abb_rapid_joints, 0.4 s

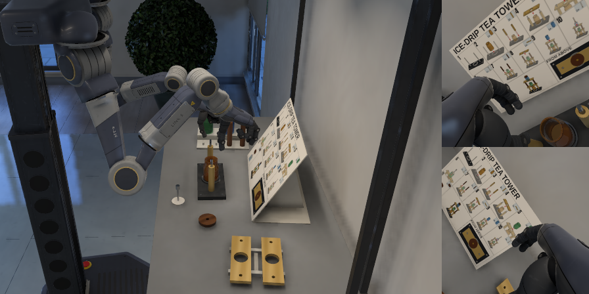R joints 50 30 -48 114 30 -94 0, 470 -218 312, 0 0 -100, 96 27 0, 77, tips 15 1 125, 24 92 126, 6 92 126, -10 40 66, -21 39 60. L joints -24 5 -2 106 -13 -75 21, 450 60 197, 3 -1 -100, -100 8 -3, 35, tips 15 -22 124, 24 -72 125, 6 -72 125, -10 -40 66, -21 -39 59. Torso joints 673. Base. Camera 195 -1291 939, 18 85 -50, 98 -20 2
T_ROB_R: MoveAbsJ [49.9,30.5,-48.1,114.3,30.4,-94.3,-0.4], vmax, fine, tool0;
T_ROB_R: g_MoveTo 76.5;
T_ROB_R: Set_thumb [15.3,0.7,124.5];
T_ROB_R: Set_index [23.9,92.1,125.6];
T_ROB_R: Set_middle [6.4,92.3,125.6];
T_ROB_R: Set_ring [-10.0,39.9,65.8];
T_ROB_R: Set_little [-21.2,38.7,60.0];
T_ROB_L: MoveAbsJ [-24.3,5.3,-2.1,106.2,-13.4,-75.1,21.2], vmax, fine, tool0;
T_ROB_L: g_MoveTo 35.3;
T_ROB_L: Set_thumb [15.3,-21.6,124.5];
T_ROB_L: Set_index [23.9,-71.8,125.2];
T_ROB_L: Set_middle [6.1,-72.1,125.2];
T_ROB_L: Set_ring [-10.2,-40.1,66.1];
T_ROB_L: Set_little [-21.2,-39.5,59.1];
Set_torso [672.8];
Set_base [0.0,0.0,0.0];

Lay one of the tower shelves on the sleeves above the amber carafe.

T_ROB_R: MoveAbsJ [50.0,30.6,-48.1,114.1,30.5,-94.2,-0.5], vmax, fine, tool0;
T_ROB_R: g_MoveTo 76.2;
T_ROB_R: Set_thumb [15.3,0.5,124.5];
T_ROB_R: Set_index [23.9,92.2,125.6];
T_ROB_R: Set_middle [6.4,93.1,125.6];
T_ROB_R: Set_ring [-10.0,40.0,65.4];
T_ROB_R: Set_little [-20.9,38.6,60.0];
T_ROB_L: MoveAbsJ [-24.4,5.4,-2.1,106.0,-13.5,-75.2,21.3], vmax, fine, tool0;
T_ROB_L: g_MoveTo 34.9;
T_ROB_L: Set_thumb [15.4,-21.5,124.5];
T_ROB_L: Set_index [23.9,-71.7,125.2];
T_ROB_L: Set_ring [-10.2,-40.0,66.1];
T_ROB_L: Set_little [-20.8,-39.5,59.1];
Set_base [-9.1,37.3,-7.7];
